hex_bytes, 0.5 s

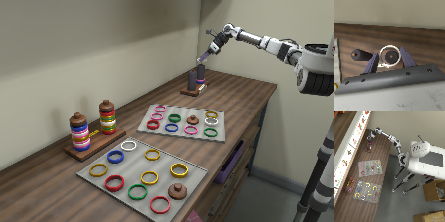R 224 411 1458, -62 77 14, 23 1 97, 58. Base. Camera 588, 1 47 88, 100 -3 0

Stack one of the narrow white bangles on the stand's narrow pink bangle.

65E80E9F780080080080B800800800
